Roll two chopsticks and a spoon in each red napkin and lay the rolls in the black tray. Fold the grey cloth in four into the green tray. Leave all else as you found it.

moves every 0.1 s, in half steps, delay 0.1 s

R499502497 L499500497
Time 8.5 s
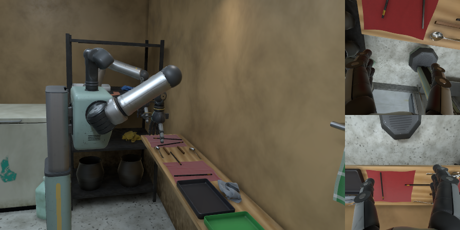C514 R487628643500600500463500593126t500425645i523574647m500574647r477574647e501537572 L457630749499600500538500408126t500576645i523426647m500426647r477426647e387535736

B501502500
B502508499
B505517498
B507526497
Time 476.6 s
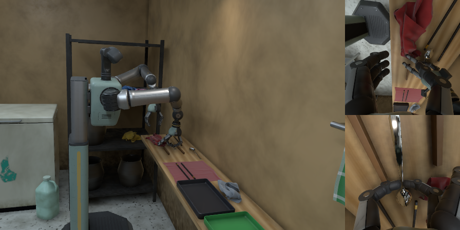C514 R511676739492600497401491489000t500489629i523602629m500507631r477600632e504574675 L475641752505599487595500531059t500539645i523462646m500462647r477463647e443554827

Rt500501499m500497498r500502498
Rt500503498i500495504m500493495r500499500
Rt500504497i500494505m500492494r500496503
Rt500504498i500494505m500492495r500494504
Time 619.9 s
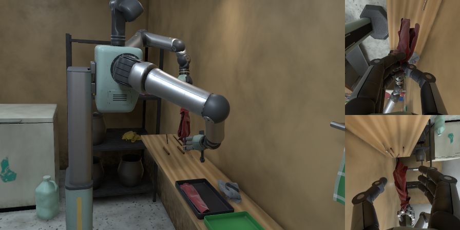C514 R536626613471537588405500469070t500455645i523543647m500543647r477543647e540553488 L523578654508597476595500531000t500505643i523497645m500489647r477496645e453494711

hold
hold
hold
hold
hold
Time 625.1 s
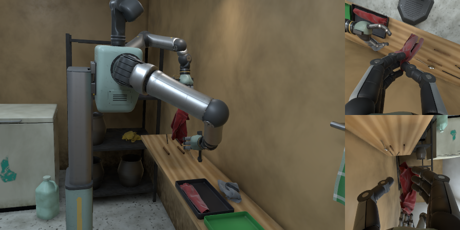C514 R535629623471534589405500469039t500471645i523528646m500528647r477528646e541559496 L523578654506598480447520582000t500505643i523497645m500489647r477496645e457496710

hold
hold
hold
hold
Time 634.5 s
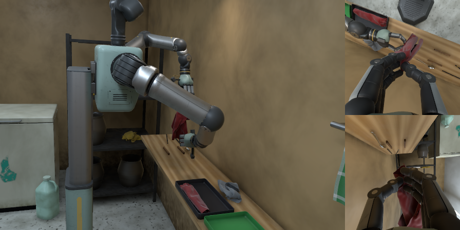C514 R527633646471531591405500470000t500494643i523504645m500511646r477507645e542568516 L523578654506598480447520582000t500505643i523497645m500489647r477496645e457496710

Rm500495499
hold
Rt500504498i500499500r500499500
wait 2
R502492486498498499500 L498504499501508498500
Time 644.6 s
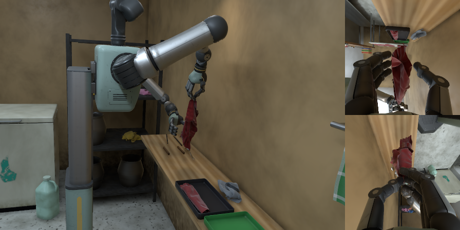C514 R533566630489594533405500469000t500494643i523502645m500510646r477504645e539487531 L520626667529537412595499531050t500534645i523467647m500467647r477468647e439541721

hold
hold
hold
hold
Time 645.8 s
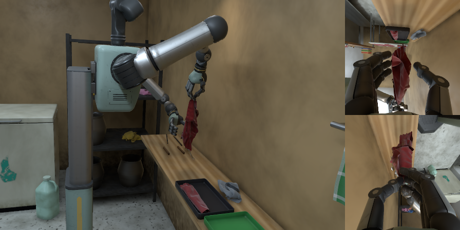C514 R533566631489594533405500469000t500494643i523502645m500510646r477504645e539487531 L520626667529537412595500531050t500534645i523467647m500467647r477468647e439541721

hold
hold
hold
hold
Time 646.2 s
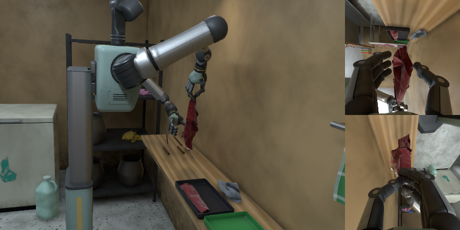C514 R533566631489594533405500469000t500494643i523502645m500510646r477504645e539487531 L520626667529537412595500531050t500534645i523467647m500467647r477468647e439541721

hold
hold
hold
hold
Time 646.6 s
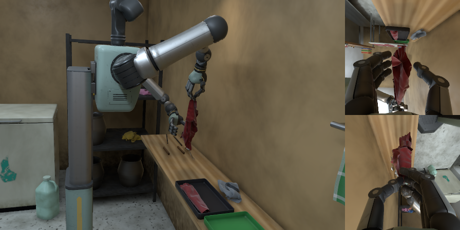C514 R533566631489594533405500469000t500494643i523502645m500510646r477504645e539487531 L520626667529537412595500531050t500534645i523467647m500467647r477468647e439541721

hold
hold
hold
hold
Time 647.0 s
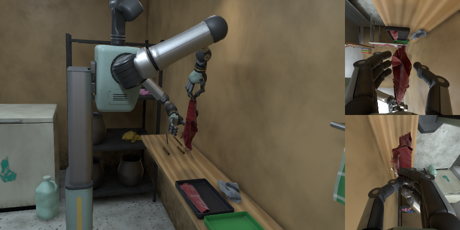C514 R533566631489594533405500469000t500494643i523502645m500510646r477504645e539487531 L520626667529537412595500531050t500534645i523467647m500467647r477468647e439541721

hold
hold
hold
hold
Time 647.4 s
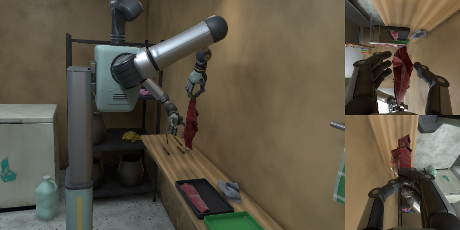C514 R533566631489594533405500469000t500494643i523502645m500510646r477504645e539487531 L520626667529537412595500531050t500534645i523467647m500467647r477468647e439541721

hold
hold
hold
hold
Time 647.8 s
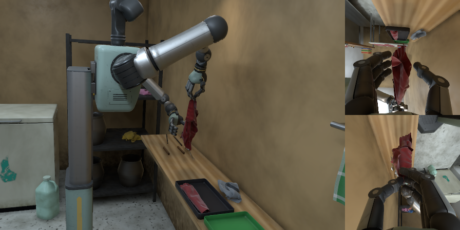C514 R533566631489594533405500469000t500494643i523502645m500510646r477504645e539487531 L520626667529537412595500531050t500534645i523467647m500467647r477468647e439541721

hold
L507516481495500497500
L515532463488500497500
L522542449486500496500
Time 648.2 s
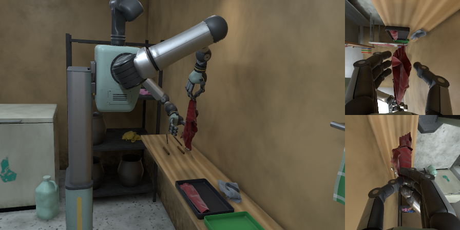C514 R533566631489594533405500469000t500494643i523502645m500510646r477504645e539487531 L521627666529536411595499531050t500534645i523467647m500467647r477468647e440542721

L525544443485500495500
L524536440486500496500
L521524437491498496500
L519516436495498497500
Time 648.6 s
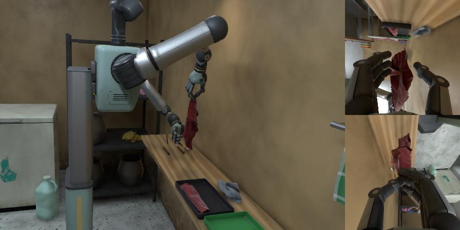C514 R533566631489594533405500469000t500494643i523502645m500510646r477504645e539487531 L526636654529525408595500530050t500534645i523467647m500467647r477468647e448555717

L517512441496498498500
L510506465
L502502486498500499500
hold
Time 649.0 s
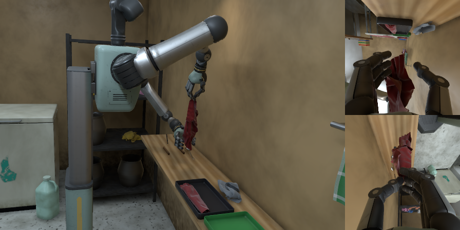C514 R533566631489594533405500469000t500494643i523502645m500510646r477504645e539487531 L530638643531521407595500531050t500534645i523467647m500467647r477468647e452560714

hold
hold
hold
hold
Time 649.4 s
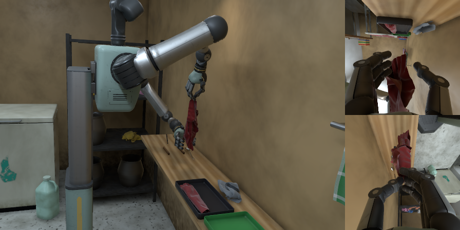C514 R533566631489594533405500469000t500494643i523502645m500510646r477504645e539487531 L530638643531520407595500531050t500534645i523467647m500467647r477468647e452561713

hold
hold
hold
hold
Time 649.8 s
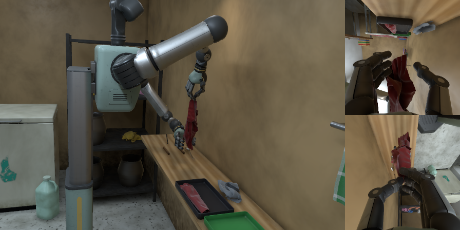C514 R533566631489594533405500469000t500494643i523502645m500510646r477504645e539487531 L530638643531520407595500531050t500534645i523467647m500467647r477468647e452561713

hold
hold
hold
hold
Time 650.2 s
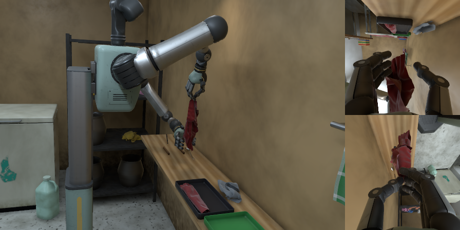C514 R533566631489594533405500469000t500494643i523502645m500510646r477504645e539487531 L530638643531520407595500531050t500534645i523467647m500467647r477468647e452561713

hold
hold
hold
hold
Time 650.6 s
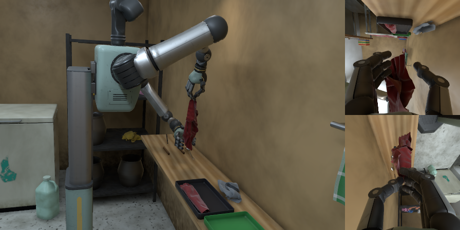C514 R533566631489594533405500469000t500494643i523502645m500510646r477504645e539487531 L530638643531520407595500531050t500534645i523467647m500467647r477468647e452561713

hold
hold
hold
hold
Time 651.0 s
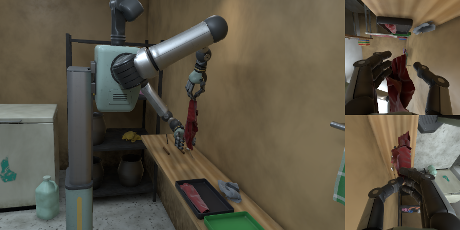C514 R533566631489594533405500469000t500494643i523502645m500510646r477504645e539487531 L530638643531520407595500531050t500534645i523467647m500467647r477468647e452561713

hold
hold
L502504487t500499500i500501500m500501500r500501500
L504506473t500496499i500502499m500502499r500502499
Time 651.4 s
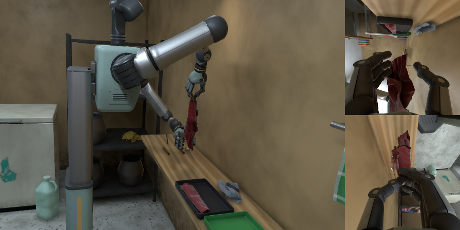C514 R533566631489594533405500469000t500494643i523502645m500510646r477504645e539487531 L530638643531521407595500531050t500534645i523467647m500467647r477468647e452561713

L506506465t500498500i500502500m500502500r500502500
L509504462t500495500i500505500m500505500r500505500
L508504469t500495500
L504504478t500499500i500501500m500501500r500501500
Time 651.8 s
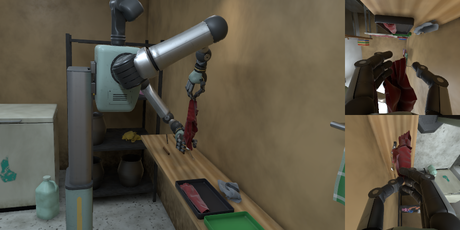C514 R533566631489594533405500469000t500494643i523502645m500510646r477504645e539487531 L532639636531520407595500531043t500531645i523471647m500471647r477471647e454563712

L500502487t500495499i500502500m500502500r500502500
Lt500499500
Lt500498500
Lt500495499i500503499m500503499r500503499
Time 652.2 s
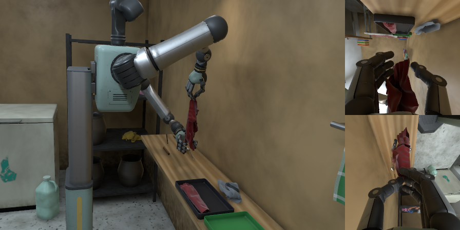C514 R533566631489594533405500469000t500494643i523502645m500510646r477504645e539487531 L532640634531520407595500531037t500528645i523473647m500473647r477473647e455563711

Lt500497500i500503500m500503500r500503500
L500502500i500501500m500501500r500501500
Lt500496499i500502500m500502500r500503500
L499500497t500492498i500505499m500505499r500505499
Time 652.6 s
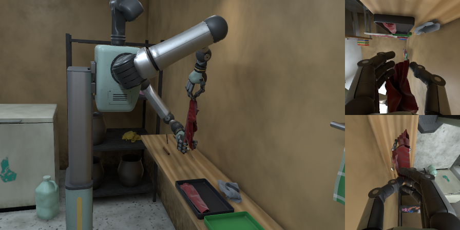C514 R533566631489594533405500469000t500494643i523502645m500510646r477504645e539487531 L532640634531520407595500531031t500524644i523475646m500475646r477476646e455563711

Lt500491498r500505499
Lt500501501i500500501m500500501r500500501
Li500498501m500498501
L501502498t500500501i500501500m500501500r500501500
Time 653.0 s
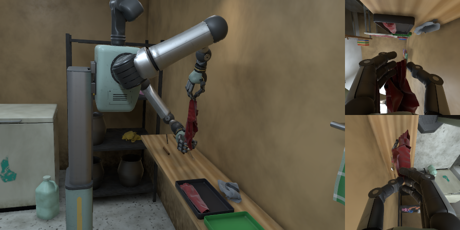C514 R533566631489594533405500469000t500494643i523502645m500510646r477504645e539487531 L532639634531520407595500531025t500521644i523478647m500478647r477478647e455563711

L503502499t500494499i500504499m500504499r500504499
L503500499t500491498i500505499m500505499r500505499
L503500499t500492497i500505499m500504499r500505499
L503502499t500494498i500504499m500504499r500504499
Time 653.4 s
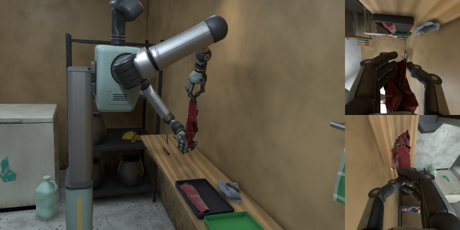C514 R533566631489594533405500469000t500494643i523502645m500510646r477504645e539487531 L533640634531520407595500531015t500514643i523482646m500482646r477483646e456564711

L503502499t500496499i500504500m500504500r500504500
Lm500503500r500503500
L502500501t500497500i500502500m500503500
Lt500497500i500502500r500502500
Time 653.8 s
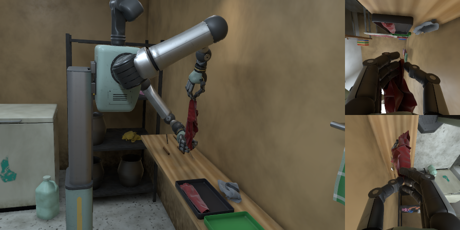C514 R533566631489594533405500469000t500494643i523502645m500510646r477504645e539487531 L534640634531520407595500531008t500511642i523486646m500485645r477486646e456564711

L501500498i500503500m500502500r500502500
Lt500497500m500502500r500503500
Li500503500m500503500
Lt500497499r500503499
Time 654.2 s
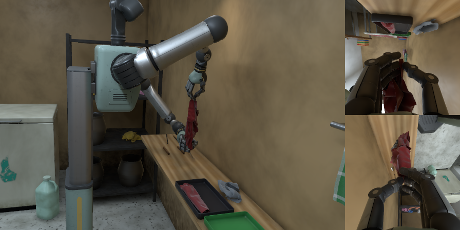C514 R533566631489594533405500469000t500494643i523502645m500510646r477504645e539487531 L534639634531520407595500531002t500507642i523489645m500488645r477489646e456564711

Li500503499m500503499r500503499
Lt500498499
Lt500498500m500502500
hold
hold
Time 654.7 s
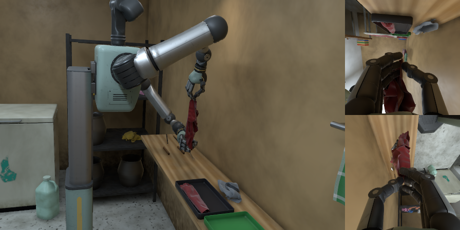C514 R533566631489594533405500469000t500494643i523502645m500510646r477504645e539487531 L534639634531520407595500531000t500506642i523491645m500489645r477492645e456564711

Lt500497499i500501500m500503499r500501500
hold
Li500501500r500502500
Li500501500m500504499
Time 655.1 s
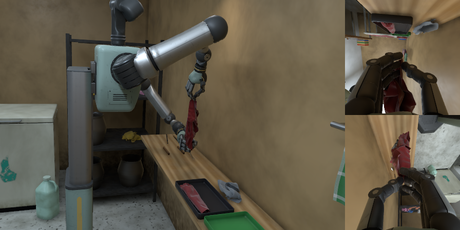C514 R533566631489594533405500469000t500494643i523502645m500510646r477504645e539487531 L534639634531520407595500531000t500506642i523492645m500489646r477492645e456564711

Lt500497499
hold
Li500501500
L498502499
R500502496 L492494523505500503500
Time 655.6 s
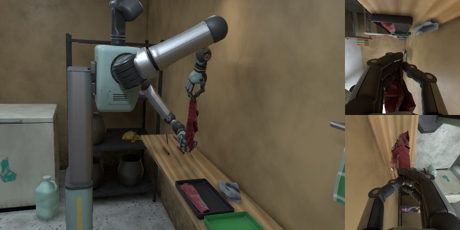C514 R533566631489594533405500469000t500494643i523502645m500510646r477504645e539487531 L534639634531520407595500531000t500505642i523493645m500489646r477494645e456564711

R501502494 L481484549510500502500t500497499m500505499
R500500491 L475474563514500504500
R499500488 L474468561515500505500r500501500
R501502485 L477462558515500505500t500496498i500501500
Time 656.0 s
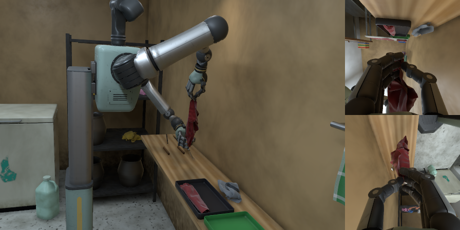C514 R533566630489594533405500469000t500494643i523502645m500510646r477504645e539487530 L531636644530527409595500532000t500505642i523493645m500489646r477494645e452556715

R505504480 L478454556517502506500
R506510474 L478448551519502507500
R506518469 L480444548522502506500m500505498
R506522469 L480440542523502507500
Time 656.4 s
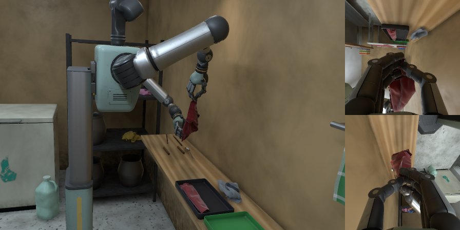C514 R535567626489594533405500469000t500494643i523502645m500510646r477504645e540487527 L526627657529540413595500532000t500505642i523494645m500489647r477495645e443543720

R507522472e502504481 L484438534523500508500
R506526474 L486430529524500509500
R505530476504500502500 L488422525527502508500
R503534479508500502500 L490418522529502509500
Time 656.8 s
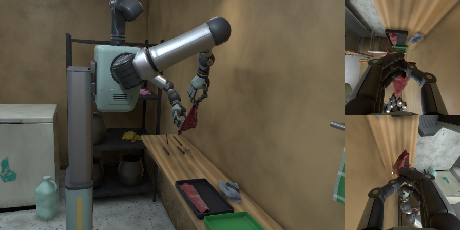C514 R536572621489594533405500469000t500494643i523502645m500510646r477504645e541489522 L523613666527556422595500532000t500505642i523494645m500489647r477495645e434532722

R504534482508500502500 L490420517528502511500
R501532483508500502500 L491426514524502509500e499462497
R502526486508500502500 L494438513521500508500e504464497
R500516491505500503500 L497462507514500504500
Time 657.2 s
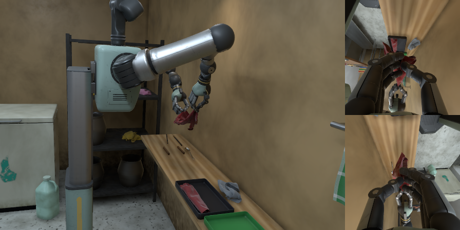C514 R538580617488591539405500469000t500494643i523502645m500510646r477504645e544497514 L520594671522574436595499531000t500505642i523494645m500489647r477495645e429523722

L497486501
L498500499502502501500
R498502499
L499500497
